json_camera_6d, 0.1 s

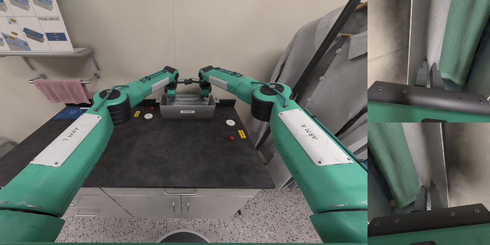R 126 -162 846, 0 49 87, 1 -87 49, 9. L -73 -158 844, -1 50 87, -2 87 -50, 8. Base. Head 0 41. Camera 538, 0 -75 -66
{"right": {"position": [0.126, -0.162, 0.846], "rotation": [-1.000, -0.007, 0.009, 0.011, -0.871, 0.491], "gripper": 0.009}, "left": {"position": [-0.073, -0.158, 0.844], "rotation": [1.000, 0.019, -0.004, -0.019, 0.868, -0.496], "gripper": 0.008}, "base": [0.000, 0.000, 0.000], "head": [0.002, 0.720]}

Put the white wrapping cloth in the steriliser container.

{"right": {"position": [0.126, -0.151, 0.845], "rotation": [-1.000, -0.007, 0.009, 0.011, -0.853, 0.522], "gripper": 0.006}, "left": {"position": [-0.074, -0.148, 0.843], "rotation": [1.000, 0.014, 0.002, -0.010, 0.850, -0.527], "gripper": 0.004}, "base": [0.000, 0.000, 0.000], "head": [0.002, 0.720]}
